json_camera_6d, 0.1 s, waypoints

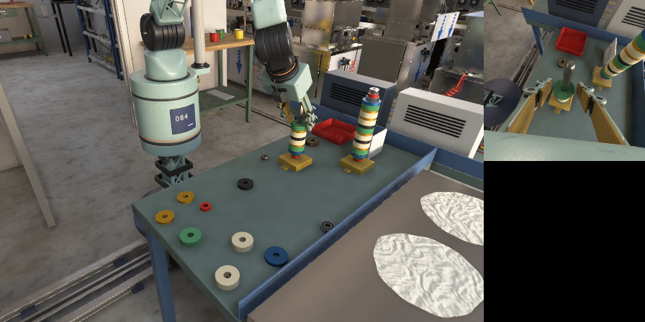R 196 -140 1072, 33 47 81, 79 33 -52, 69. Camera 609, 2 -85 -52
{"arm": {"position": [0.196, -0.140, 1.072], "rotation": [0.519, -0.814, 0.261, 0.787, 0.335, -0.519], "gripper": 0.069}}

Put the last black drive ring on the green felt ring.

{"arm": {"position": [0.171, -0.130, 1.044], "rotation": [0.518, -0.817, 0.254, 0.785, 0.336, -0.522], "gripper": 0.069}}
